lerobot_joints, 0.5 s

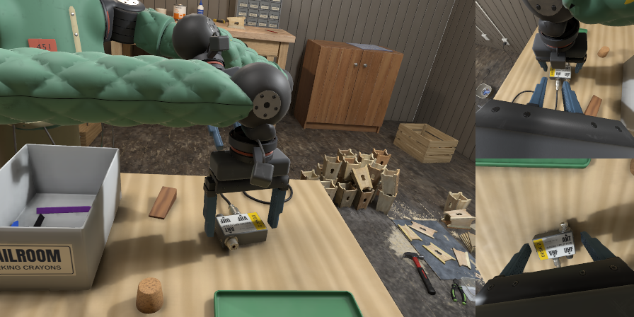R joints 92 24 -90 79 -91 90 82, 912 -41 32, 2 -2 -100, -45 -89 0, 98. L joints 73 31 -64 115 40 -85 -144, 824 4 136, 72 -21 -66, -48 -84 -26, 30. Torso joints 521. Camera 1194 -401 372, -58 68 -44, 72 69 10
{"right_j1.pos": 91.7, "right_j2.pos": 23.9, "right_j3.pos": -90.4, "right_j4.pos": 79.2, "right_j5.pos": -90.8, "right_j6.pos": 90.1, "right_j7.pos": 82.3, "right_grip.pos": 89, "left_j1.pos": 72.7, "left_j2.pos": 31.5, "left_j3.pos": -63.8, "left_j4.pos": 114.7, "left_j5.pos": 40.4, "left_j6.pos": -84.9, "left_j7.pos": -144.3, "left_grip.pos": 27, "t1.pos": 521.3}

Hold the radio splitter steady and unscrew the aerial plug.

{"right_j1.pos": 90.8, "right_j2.pos": 23.9, "right_j3.pos": -90.8, "right_j4.pos": 79.2, "right_j5.pos": -91.5, "right_j6.pos": 89.3, "right_j7.pos": 82.3, "right_grip.pos": 89, "left_j1.pos": 72.7, "left_j2.pos": 31.5, "left_j3.pos": -63.8, "left_j4.pos": 114.7, "left_j5.pos": 40.4, "left_j6.pos": -84.9, "left_j7.pos": -144.2, "left_grip.pos": 27, "t1.pos": 521.3}
